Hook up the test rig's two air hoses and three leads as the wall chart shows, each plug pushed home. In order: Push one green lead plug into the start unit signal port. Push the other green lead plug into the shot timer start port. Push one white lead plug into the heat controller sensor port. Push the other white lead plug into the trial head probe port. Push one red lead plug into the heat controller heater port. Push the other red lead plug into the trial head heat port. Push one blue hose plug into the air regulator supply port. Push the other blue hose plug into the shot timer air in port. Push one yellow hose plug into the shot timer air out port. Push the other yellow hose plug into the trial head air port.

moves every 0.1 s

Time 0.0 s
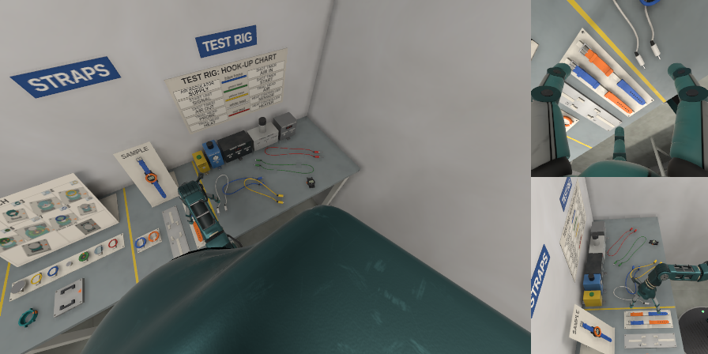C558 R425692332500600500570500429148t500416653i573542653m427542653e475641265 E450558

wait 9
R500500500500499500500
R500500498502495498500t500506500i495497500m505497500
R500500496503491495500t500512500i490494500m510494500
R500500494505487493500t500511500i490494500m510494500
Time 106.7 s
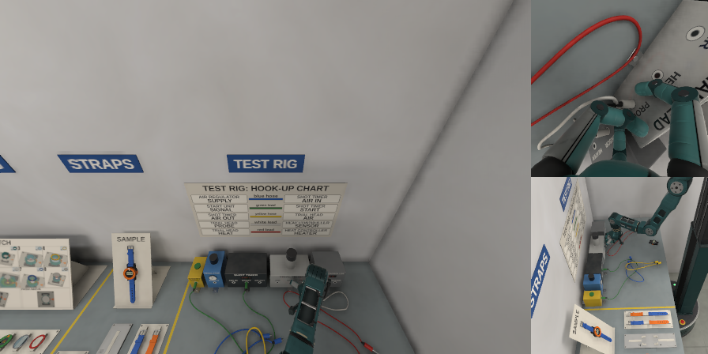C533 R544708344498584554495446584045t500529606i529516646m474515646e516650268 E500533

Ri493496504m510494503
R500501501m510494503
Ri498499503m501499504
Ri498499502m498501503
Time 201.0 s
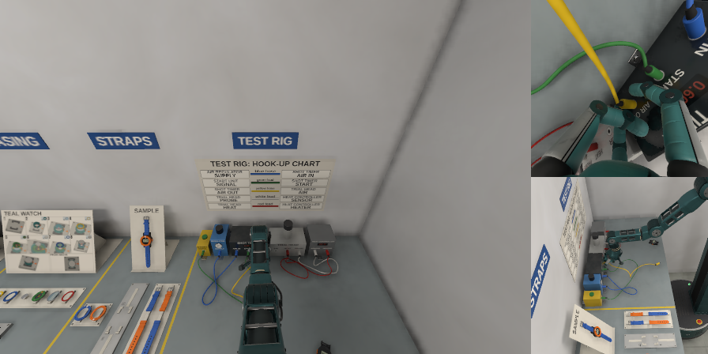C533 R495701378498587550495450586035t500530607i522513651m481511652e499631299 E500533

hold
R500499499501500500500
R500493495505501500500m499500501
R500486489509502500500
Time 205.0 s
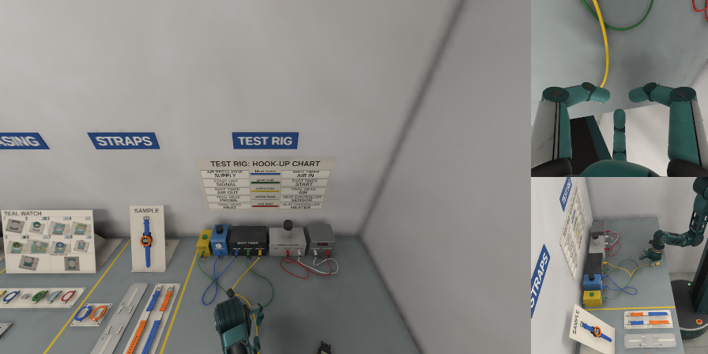C533 R494690301550586506585452477031t500476637i520512637m480512637e503656237 E500533

R500507482494519503500
R500508482494519502500
R500508483494518502500
R500509483493518502500
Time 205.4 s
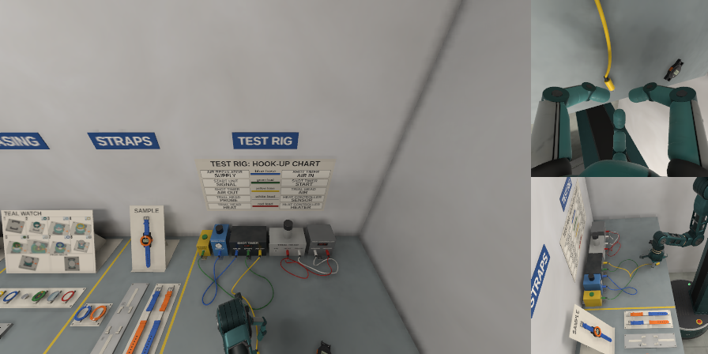C533 R494693293546587486578452459031t500476637i520512637m480512637e504656236 E500533

R500509485493518501500
R500508487494515501500
R501506490495512500500
R500503494497507500500
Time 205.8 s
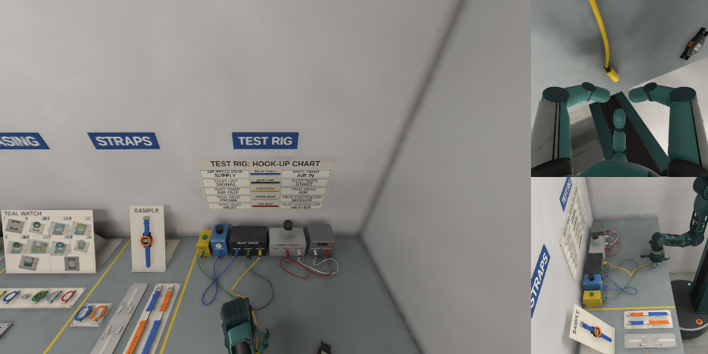C533 R494696288541586470569449448031t500476637i520512637m480512637e503656236 E500533

R500501498
hold
hold
Rt500515507
Rt500515506
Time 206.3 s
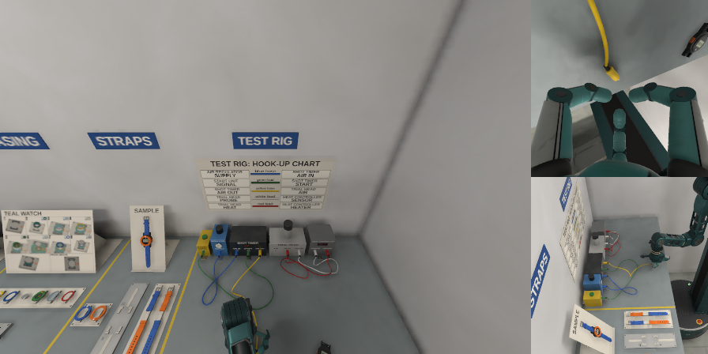C533 R494696288541586469568449448026t500483641i520512637m480512637e503656236 E500533

Rt500522496
Rt500529480
Rt500528479
Rt500524478
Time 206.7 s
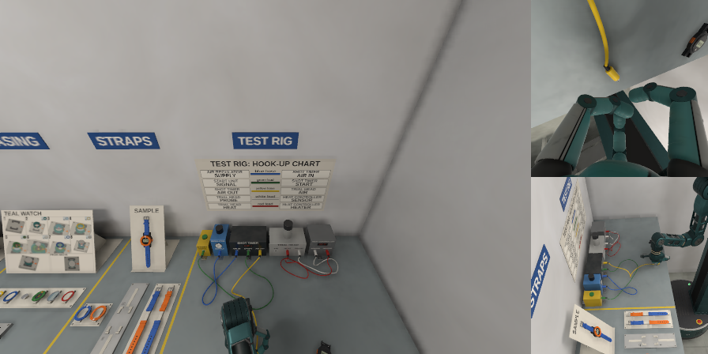C533 R494696288541586469568449448025t500516624i520512637m480512637e503656236 E500533

Rt500518480
Rt500511486
hold
hold
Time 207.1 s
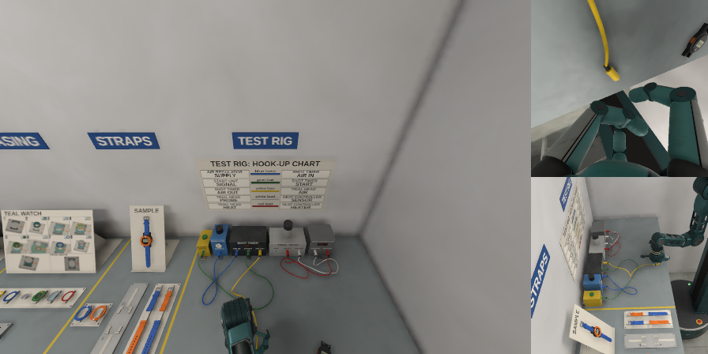C533 R494696288541586469568449448034t500529607i520512637m480512637e503656236 E500533

R501508505501506502500
R502516510503513503500
R504522513504517504500
R504524513504517504500
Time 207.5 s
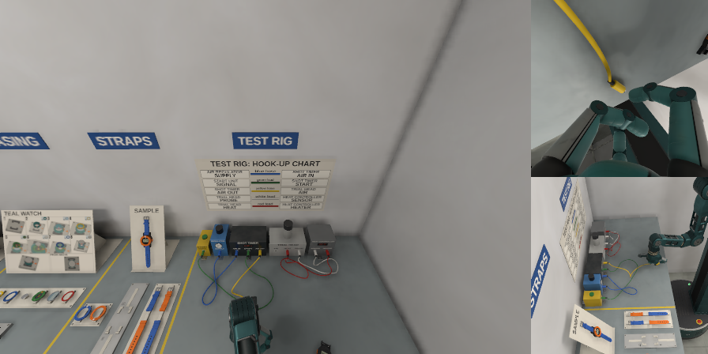C533 R495703291531589466560454435035t500530607i520512637m480512637e503656237 E500533

R503524510503512503500
R501522505502507501500
R500514501
R500506500
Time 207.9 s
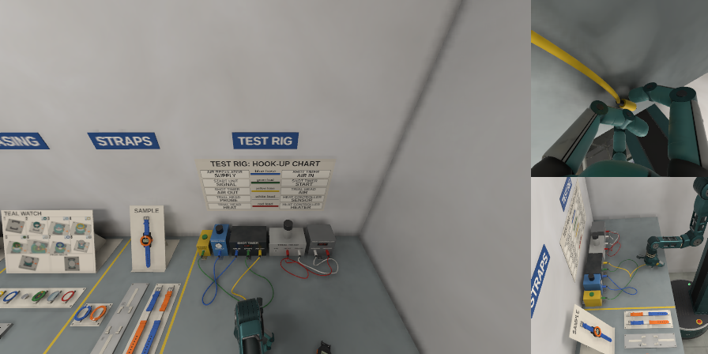C533 R495711293527590465554456429035t500530607i520512637m480512637e503656237 E500533

hold
hold
Ri490494503m510494503
hold
Ri485491493m515491493
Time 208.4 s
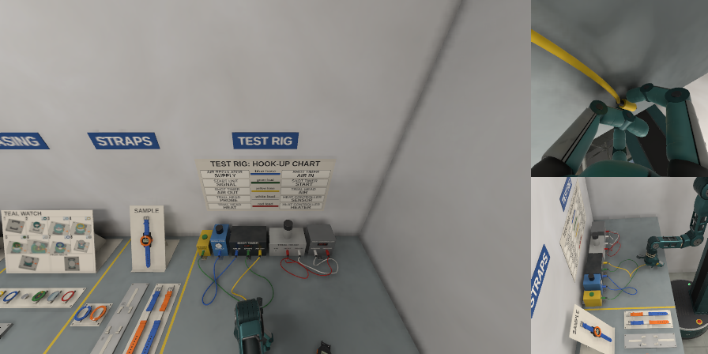C533 R495710294527590465554456429028t500530607i516509640m483510640e503656237 E500533

Ri483490486m517490486
Ri487493488m513492488
Ri488493489m513492489
hold
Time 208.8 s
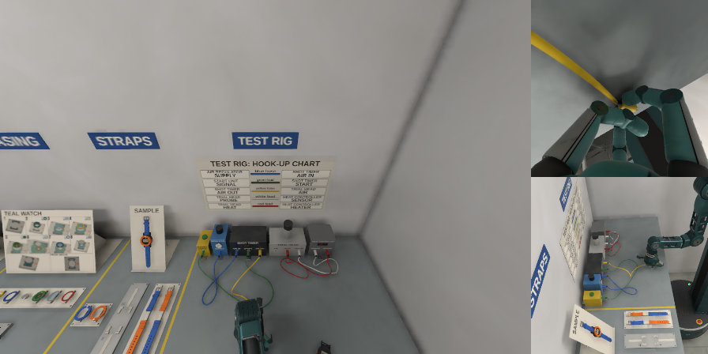C533 R495711293527590465555456429022t500530607i511507637m486508637e503656237 E500533

hold
hold
R500485500496500497500
R501471501492499494500t500500499i488494490
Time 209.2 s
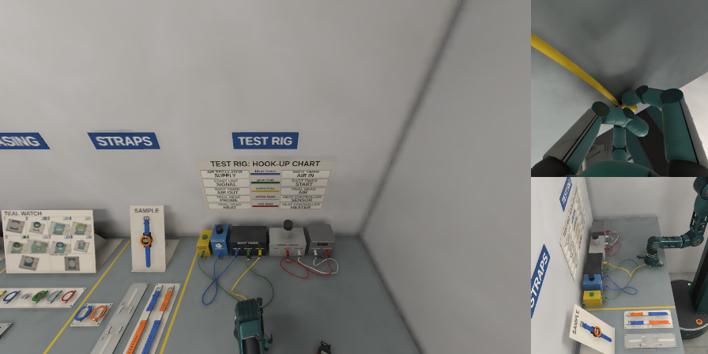C533 R495709293528589463554454429022t500530607i511507636m486508637e503656238 E500533

R504467506493493492500
R509473509496487492500
R512482512499482494500
R513489513501481496500
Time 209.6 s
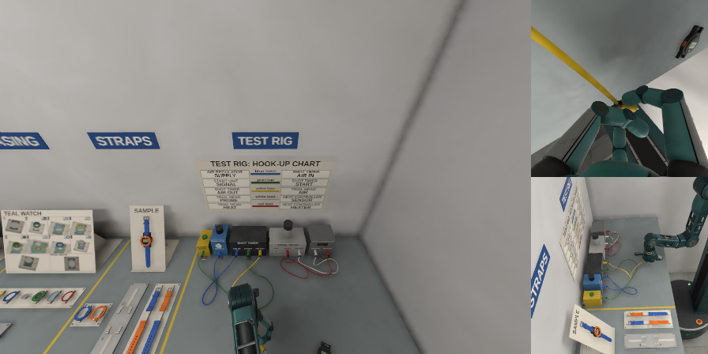C533 R499698296542583464559445441022t500530606i512507636m486508637e501656245 E500533

R513494514501481496500
R514495514501481495500
R514496515500480495500
R514497515500480496500
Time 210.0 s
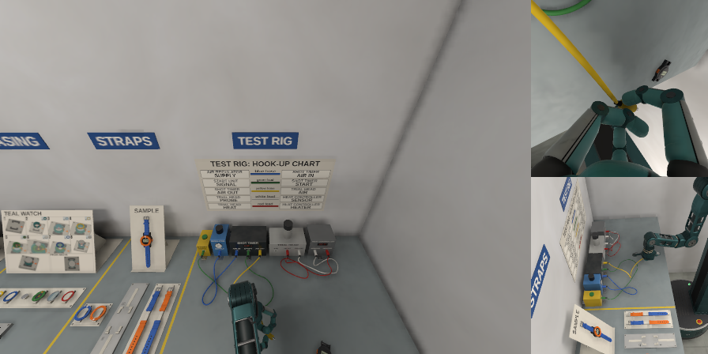C533 R504695302554581477568442456022t500530606i512507636m486508637e501656246 E500533

R514497515499480496500
R515497515499481495500
R516497516499481495500
R516498516498481495500
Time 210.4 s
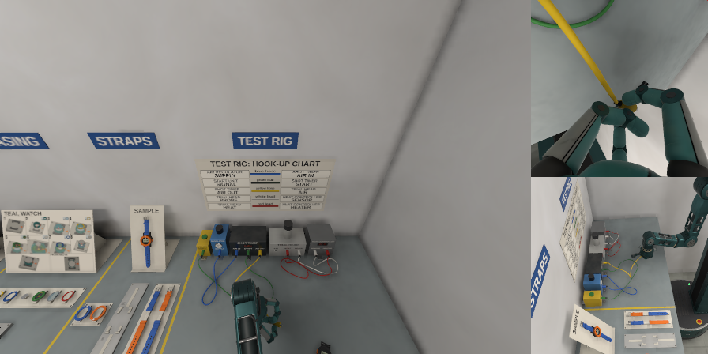C533 R511694310564577494574436479022t500530606i512507636m486508637e501656247 E500533

R517498516497481495500
R517498517497481496500
R517499517497480496500
R517500518496480496500
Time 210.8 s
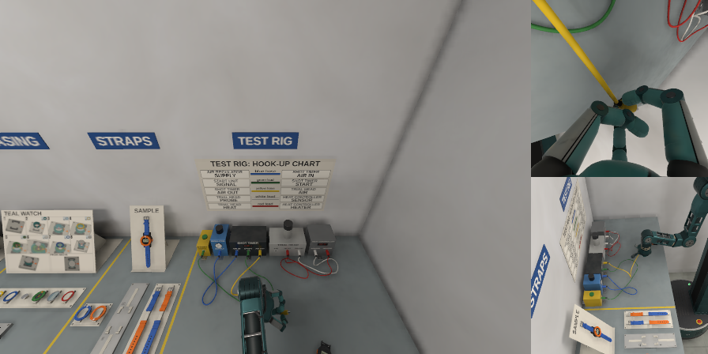C533 R518693317568573509573432502022t500530606i511507636m487508637e501655249 E500533

R514500518496481497500
R510500519497481498500
R504501519498480499500
R499501520498480499500
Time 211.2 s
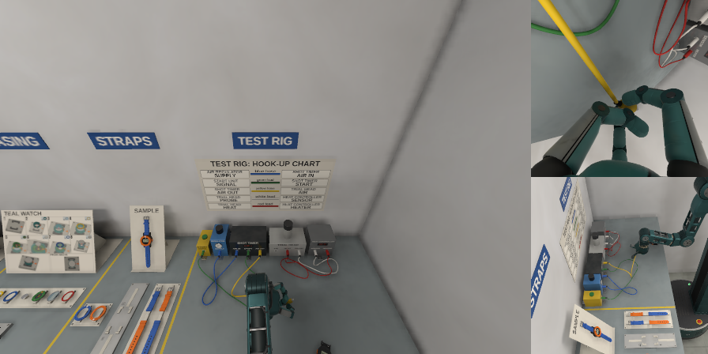C533 R522694325566571525567430525022t500530606i511507636m487508637e501655251 E500533

R497501521499480500500
R496501522499480501500
R496501521499480501500
R496501521499480500500
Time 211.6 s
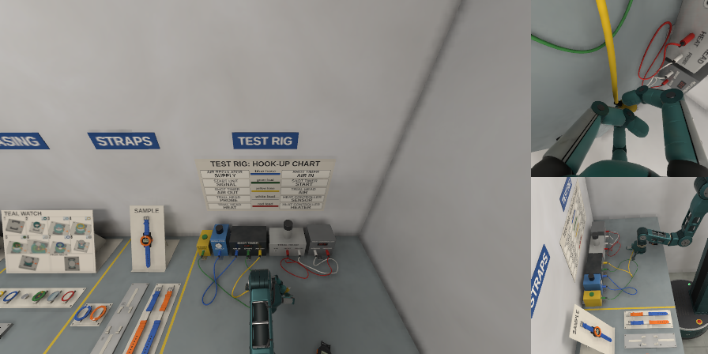C533 R521694334556572541557431544022t500530606i511507636m487508637e502655254 E500533

R497501522499480500500
R497501523499480501500
R496501523499480501500
R496501523499480501500
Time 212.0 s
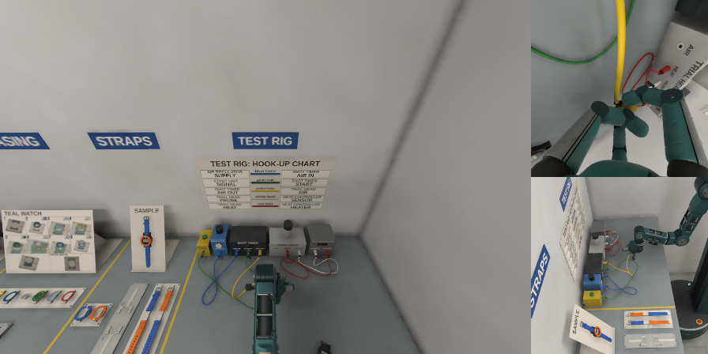C533 R519695344542573554543432559022t500529606i511507636m487508637e502654259 E500533

R497501523499480501500
R497501523498480501500
R497501523498480500500
R497501523498480501500
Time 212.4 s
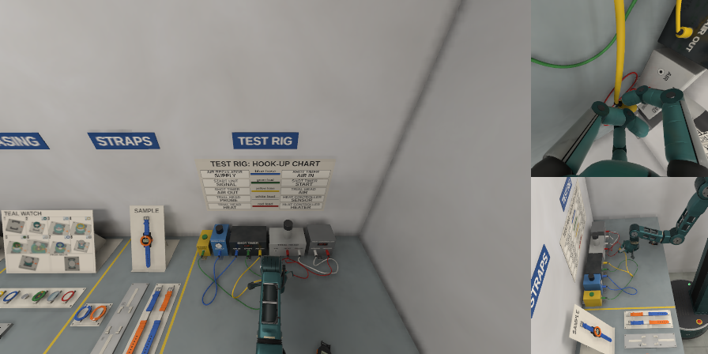C533 R517695352527575561528434570022t500530606i511507636m487508637e504652266 E500533

R497501523498480501500
R497501523497481501500
R497503524494482502500
R498506525491484502500
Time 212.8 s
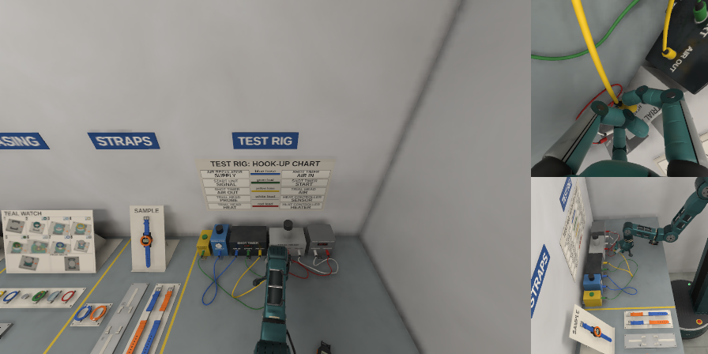C533 R515696363506578562506438578022t500530606i511507636m487508637e506647276 E500533

R499510525487489501500
R500513522484494500500
R499511517486497500500
R499508510490498500500
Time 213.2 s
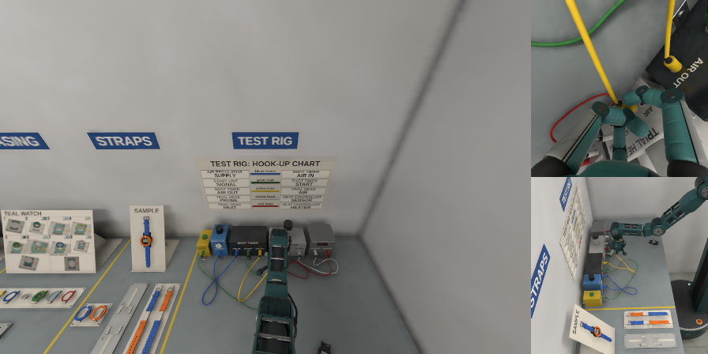C533 R515701372499589546497454589022t500530606i511507636m487508637e508634295 E500533

R500504504494499500500
R500501501497500500500
hold
hold
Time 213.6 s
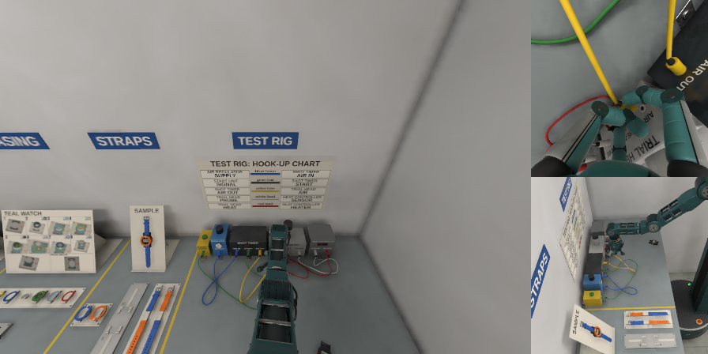C533 R515702373498591541496459591022t500530606i511507636m487508637e508629301 E500533

hold
hold
hold
R500501504500499500500
R499502508
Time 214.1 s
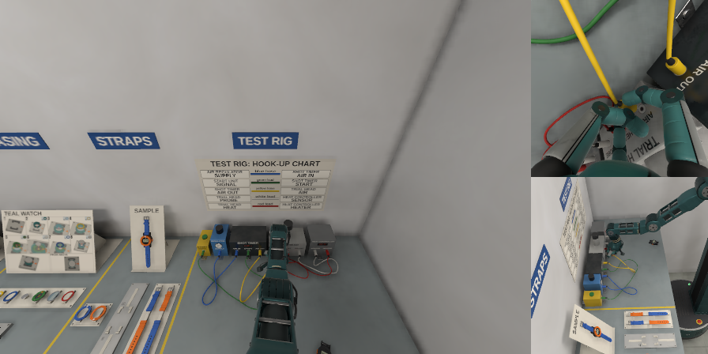C533 R515703374498591541496459591022t500529606i511507636m487508637e509628302 E500533

R499501509500499500500
R500501506
R501501503
R502501502
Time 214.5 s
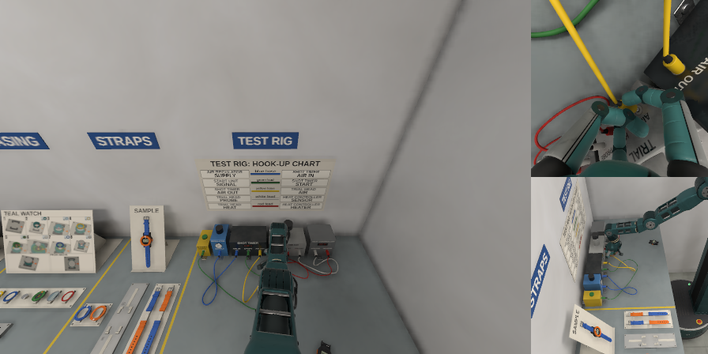C533 R515703376498591541495459591022t500530606i511507636m487508637e509624306 E500533

R501499503
R501496505
R500495506
R500494506
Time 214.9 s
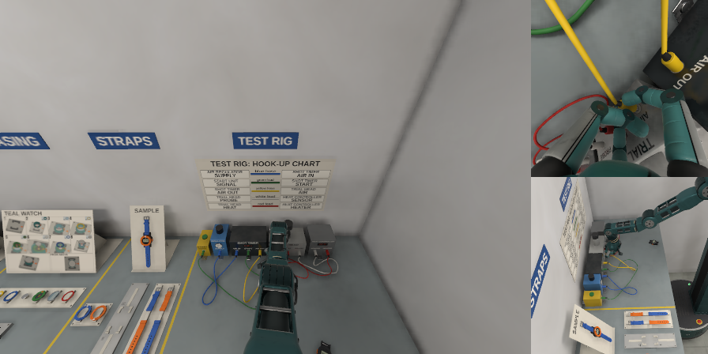C533 R515703377498592540495460591022t500530606i511507636m487508636e509622308 E500533

R500495506
hold
R500496507
hold
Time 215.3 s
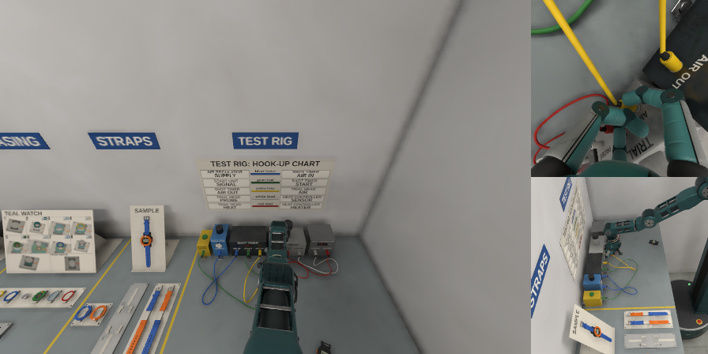C533 R515702377498592540495460592022t500530606i511507636m487508636e509621309 E500533

hold
hold
R500496509
R500495511
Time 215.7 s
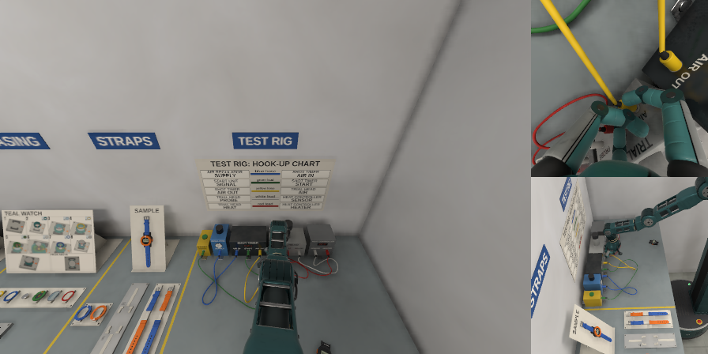C533 R515702378498592540495460592022t500530606i511507636m487508636e509619310 E500533

R500494513
R500493512t500500501e502464520
Re502471516
hold
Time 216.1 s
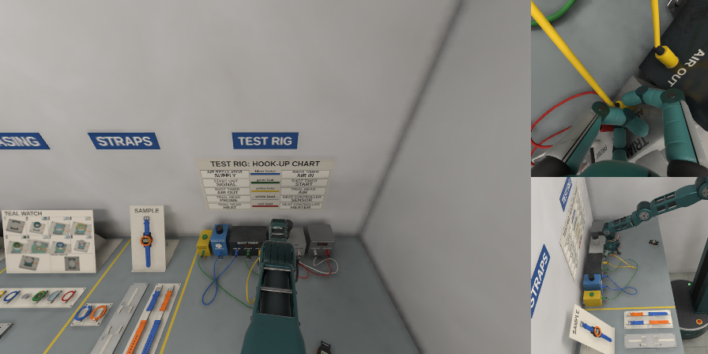C533 R515702379498592540495460592022t500530607i511507635m487507636e510608316 E500533

R500496506t500500499
hold
hold
R500498509503500500500e499525487
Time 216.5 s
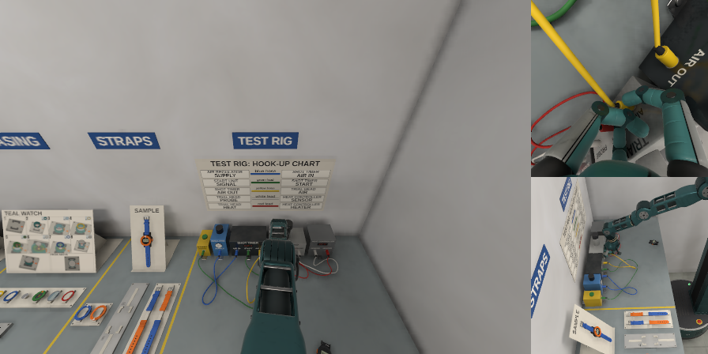C533 R515702379498592540495460592022t500530606i511507635m487507636e510607317 E500533

R499498507505500500500e497548472
R499497505507500500500
R499498504507500500500
R498499504507500500500
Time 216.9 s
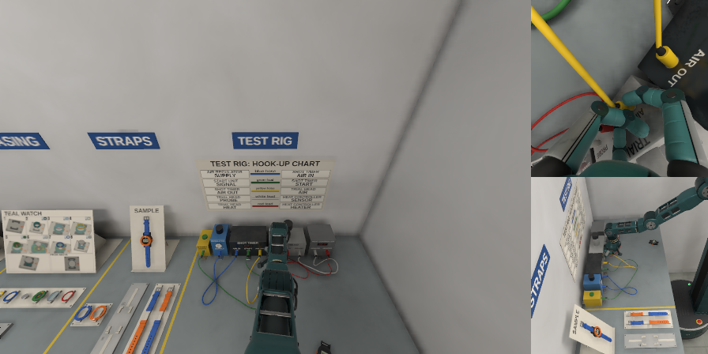C533 R515702379498588547496453588022t500530606i511507635m487507635e509624305 E500533

R498500505509499500500
R498500506511499500500
R499499508511500500500
R499498511509500500500
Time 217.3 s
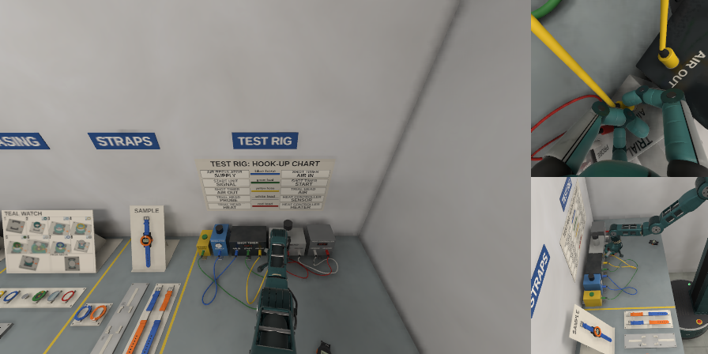C533 R515703380498582557496443582022t500530605i511507635m487507635e508633298 E500533

R498496513507500500500
R498495514
R499495514
R499495514503499500500
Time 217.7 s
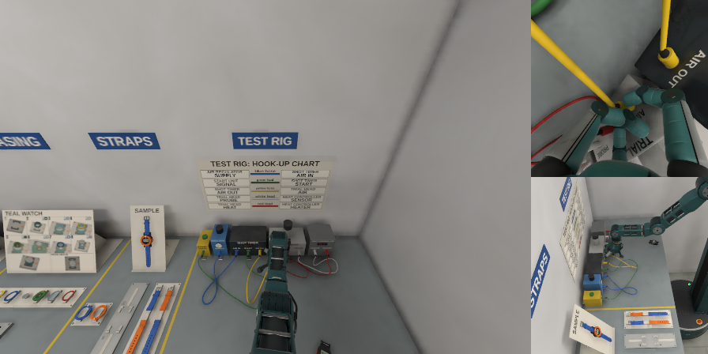C533 R515703381498580560496440580022t500530605i512507635m488507635e508634297 E500533

hold
Rt500500501
hold
hold
R499496509t500499500
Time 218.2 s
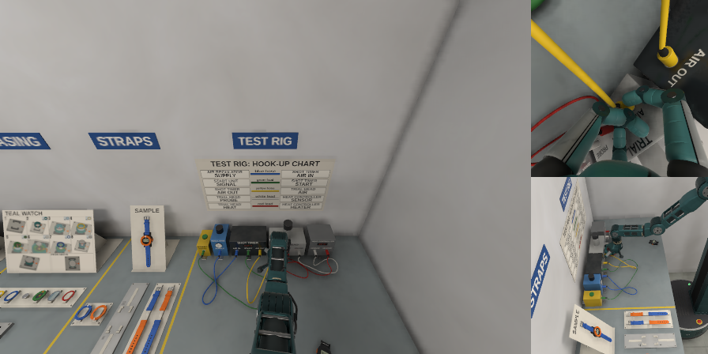C533 R515703381498579561496439579022t500530606i512507635m488507635e508635296 E500533

R499497507
R499498505
R499499503
hold
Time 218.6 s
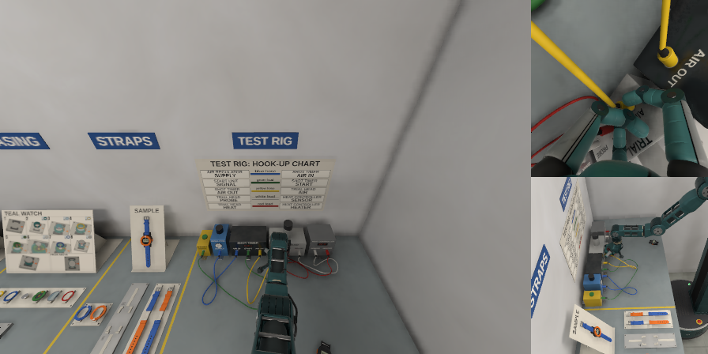C533 R515703381498579561496439579022t500529605i512507635m487507635e508636295 E500533

hold
Rt500500502i504503503m497502501
Ri518510508m483510506
Rt500500501i520512510m480512510
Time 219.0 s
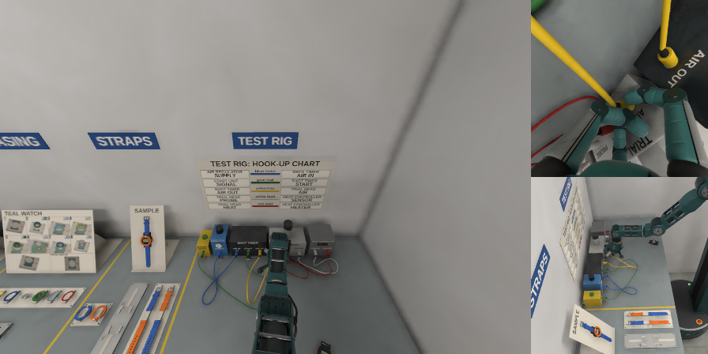C533 R515703381498579561496439579026t500529607i516509638m486508636e508636295 E500533

Rt500500499i517510508m479512509
Ri503502506
Ri493496504m487508506
Ri490494504m493504506
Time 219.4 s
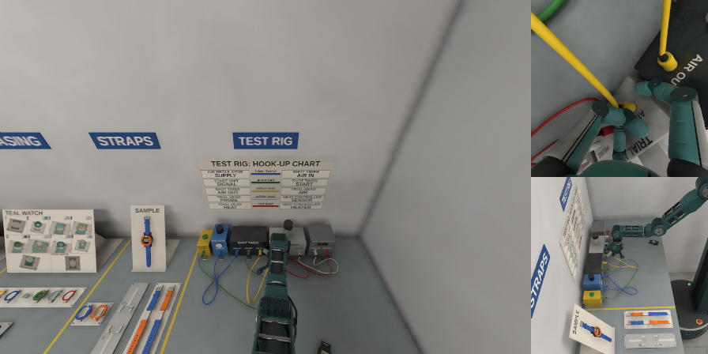C533 R514703380498579561496439579043t500529605i528516647m476514642e508636294 E500533

Rt500500501i490494503m500500505
Ri492495500m504498504
Ri499500498m505497504
Ri503502497m503498504
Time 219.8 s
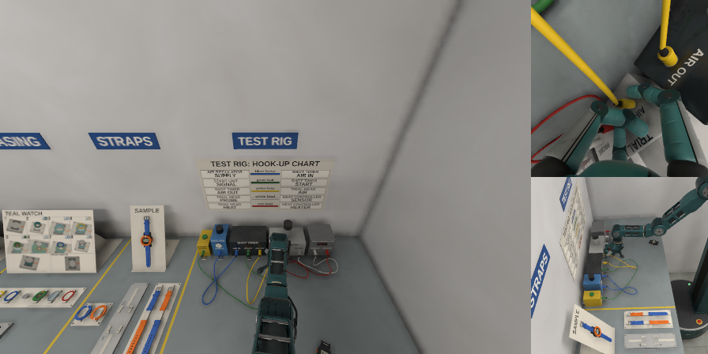C533 R515702381499578562496438578031t500530606i518510648m481511646e508636294 E500533

Ri505503498m498501504
R498499505m492505503
R498491499502499501500i505503500m485509501
R499483492505500501500i503502500m488507498
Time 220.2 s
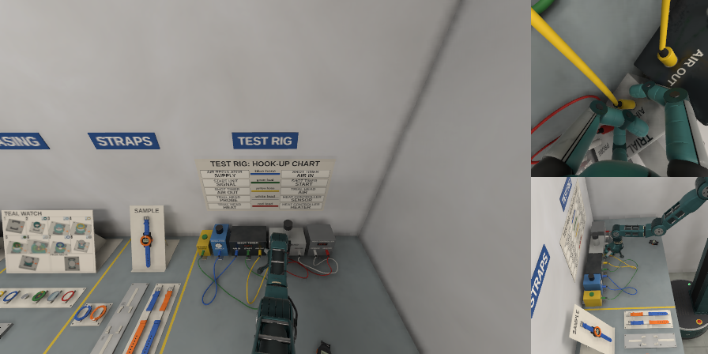C533 R515701380498578563497437578035t500530606i523513646m481511648e508637292 E500533

R500478481507501500500i501501500m490506496
R500479471507502500500i499499501m495503496
R499482468507502501500i497499503m503498503
R499485473506502501500i497498504m509495504
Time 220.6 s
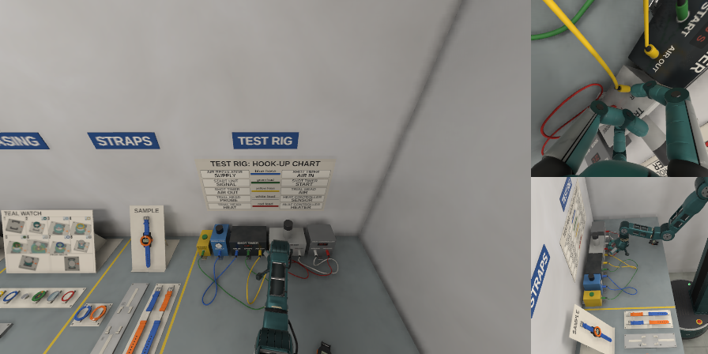C533 R515693370499571570499430571043t500529607i523514648m471517645e507647278 E500533

R499492484i497498504m510494503
Ri498499503m506496504
Rm502499504
hold
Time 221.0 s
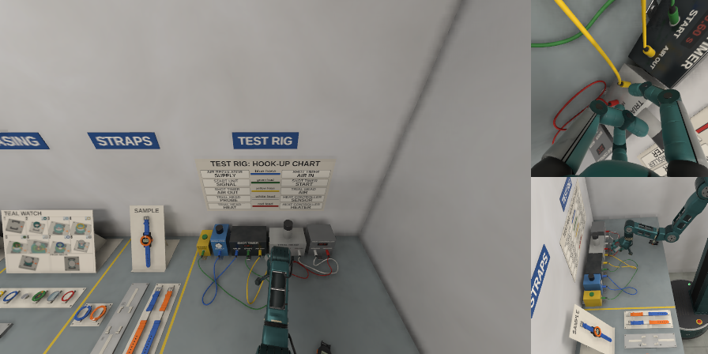C533 R514691366500570572500428570035t500530606i521512652m480512650e506649272 E500533

R500500502
R500505510495500500500
R500511519491500500500
R500516525488500500500
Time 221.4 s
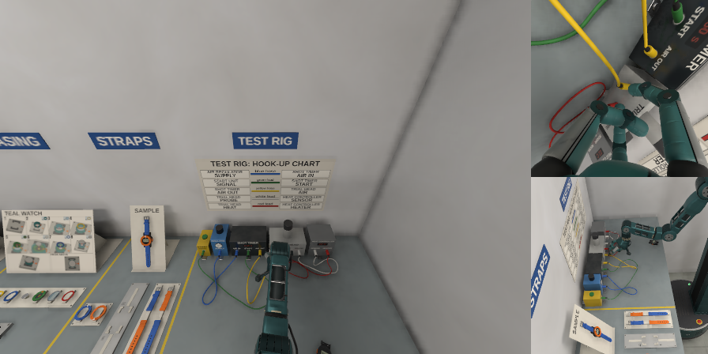C533 R514692369500572569500431572035t500529606i521512652m480512652e507646280 E500533

R500520524487500500500
R500520517489500500500
R500518509492500500500
R500511502495500500500
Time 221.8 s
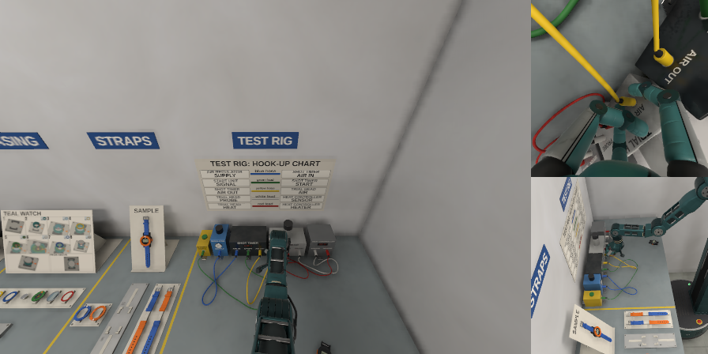C533 R514701377500583556500444583035t500530606i521512652m480512652e508636294 E500533

hold
hold
hold
Ri491495500m508495500
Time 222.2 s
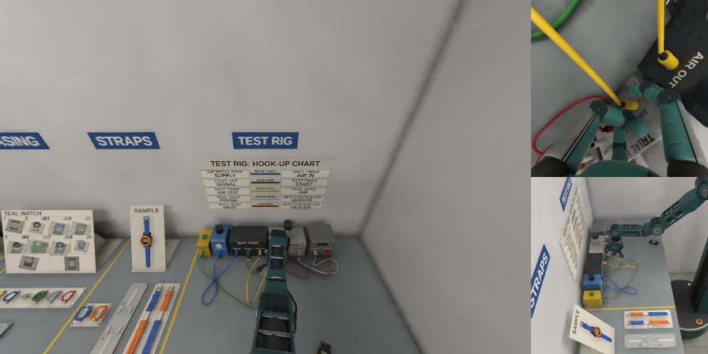C533 R514702377500584554500446584035t500530606i521512652m480512652e508634296 E500533

Ri480489491m520488490
Ri478487487m522487487
Ri479488485m521488485
Ri481489483m519489483
